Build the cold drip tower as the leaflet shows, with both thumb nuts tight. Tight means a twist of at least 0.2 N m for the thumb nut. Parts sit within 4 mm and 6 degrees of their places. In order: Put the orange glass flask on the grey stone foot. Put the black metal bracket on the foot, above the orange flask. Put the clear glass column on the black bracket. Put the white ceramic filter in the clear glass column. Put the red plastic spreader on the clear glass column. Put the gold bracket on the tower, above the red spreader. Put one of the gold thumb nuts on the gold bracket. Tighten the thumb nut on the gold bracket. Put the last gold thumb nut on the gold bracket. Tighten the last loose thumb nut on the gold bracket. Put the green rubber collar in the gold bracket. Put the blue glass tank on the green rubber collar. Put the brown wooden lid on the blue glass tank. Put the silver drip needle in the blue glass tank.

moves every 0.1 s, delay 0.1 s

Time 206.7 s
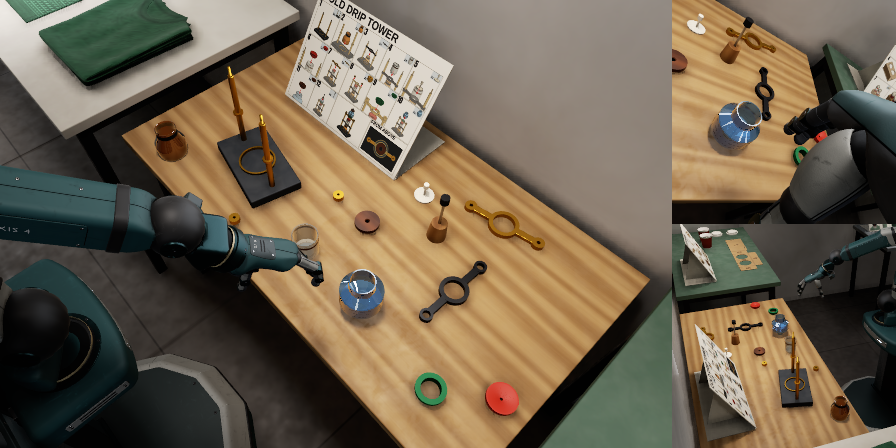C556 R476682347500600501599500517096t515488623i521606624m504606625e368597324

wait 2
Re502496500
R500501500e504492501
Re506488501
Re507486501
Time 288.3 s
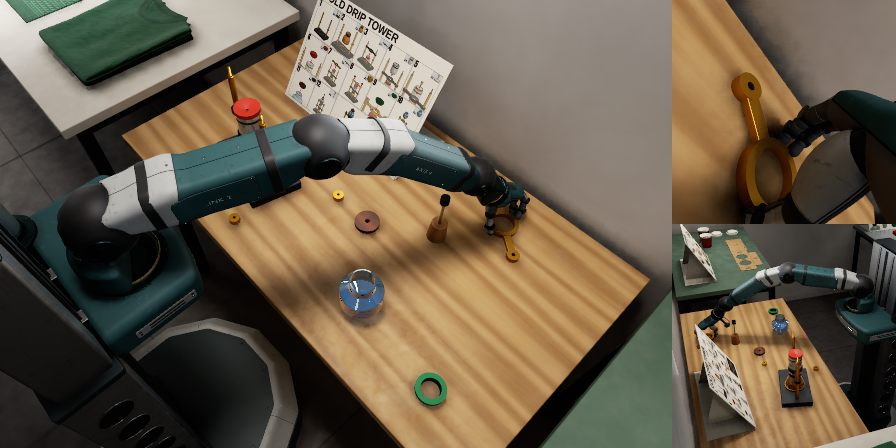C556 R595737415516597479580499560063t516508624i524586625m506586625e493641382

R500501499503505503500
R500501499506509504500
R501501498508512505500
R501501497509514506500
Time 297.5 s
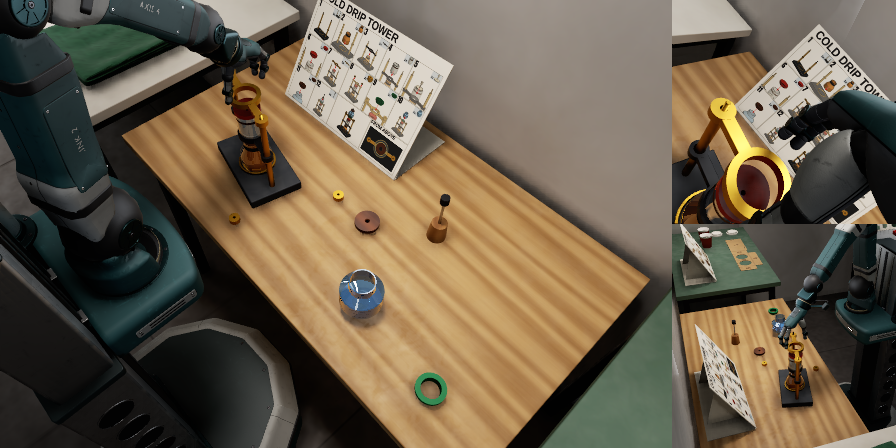C556 R452673457491600503552502586084t516497625i524596626m506596625e417569364

R500482501
R500490500
hold
R500500500
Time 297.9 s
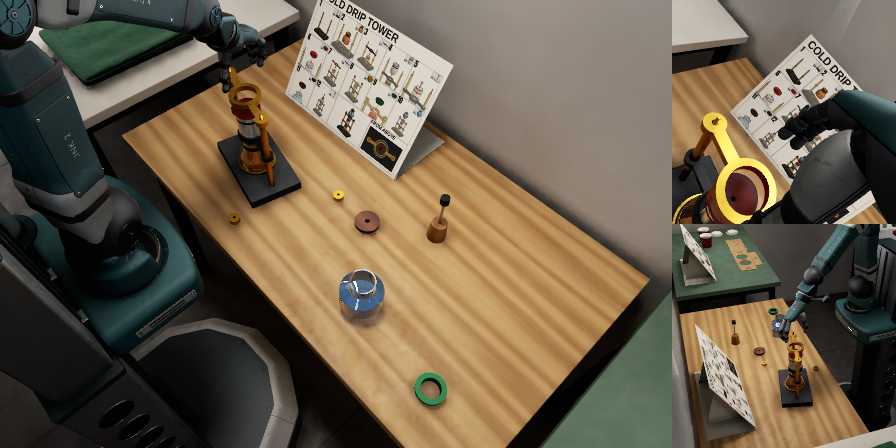C556 R452667457491600503552502586084t516497625i524596626m506596625e415568360

hold
B499500500
B491500500
B477500500
B462500500
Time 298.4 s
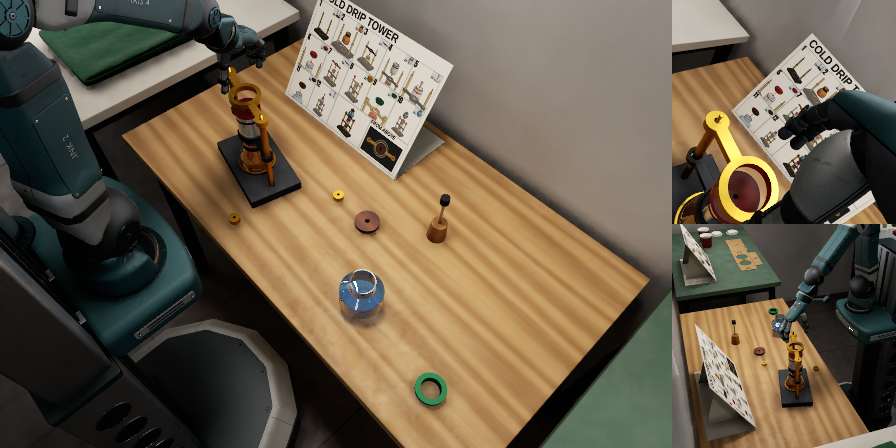C556 R451667456491600503552502586084t516497625i524596626m506596625e414568359

B451500500
B447500500
B448500501
B455500501
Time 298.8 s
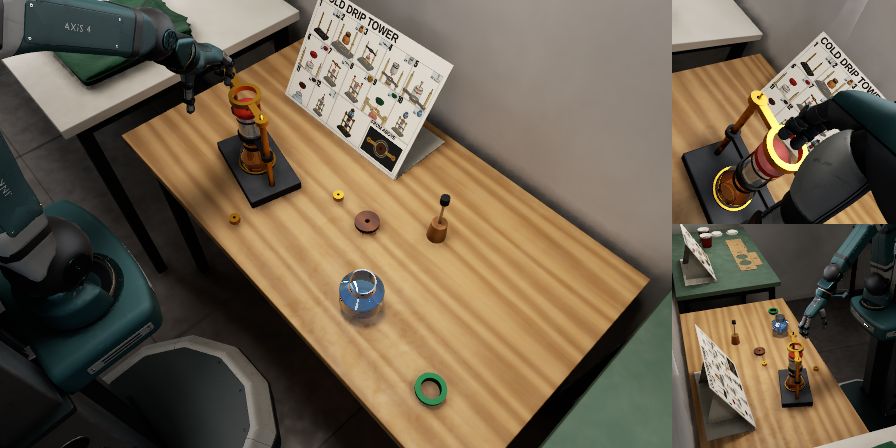C556 R435667441491600503552502586084t516497625i524596626m506596625e400568345

B467500500
B484500500
hold
hold
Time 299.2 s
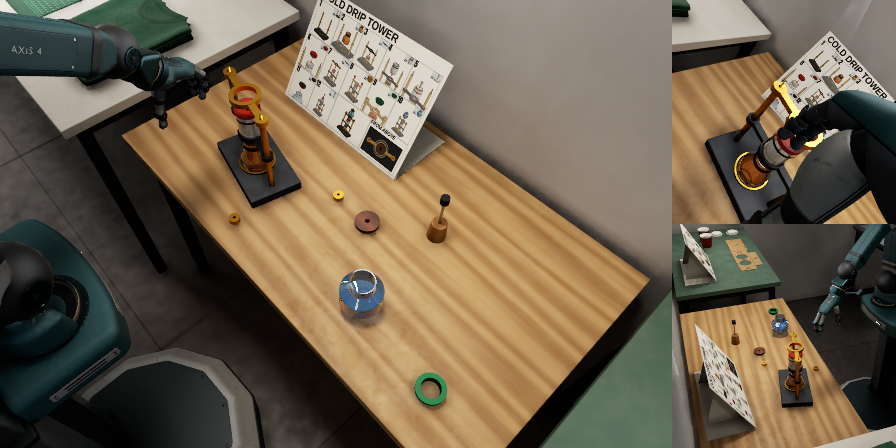C556 R426667432491600504552502586084t516497625i524596626m506596625e389568335

hold
hold
hold
hold
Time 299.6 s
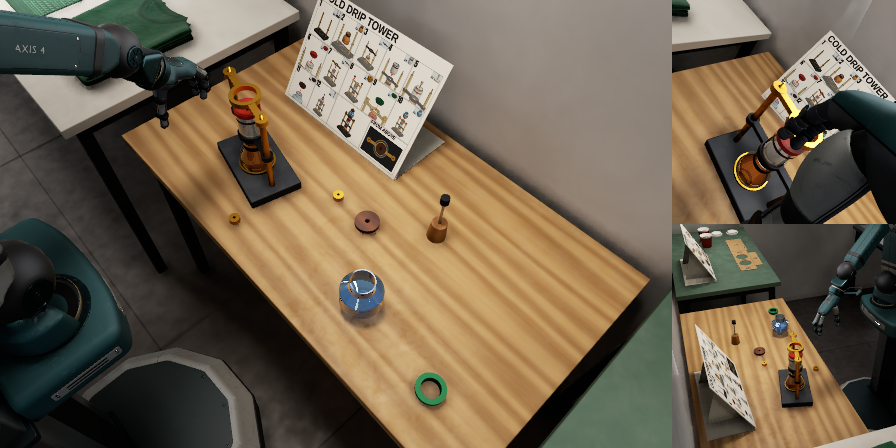C556 R426667433491600503552502586084t516497625i524596626m506596625e389568335

hold
R503510496501503501500
R508522492502506502500
R512534487503509503500
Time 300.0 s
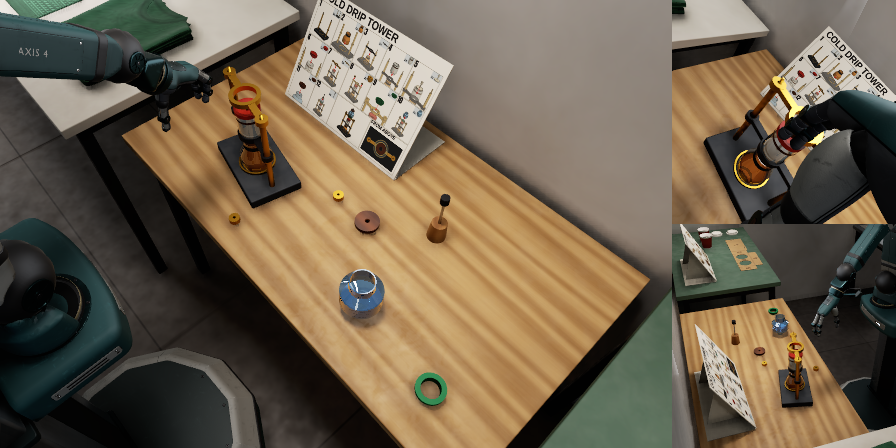C556 R427670432490599505554502584084t516497625i524596626m506597625e390568336

R515543483504512503500
R518548481504514504500
R519550481504514504500
R519550481505514503500
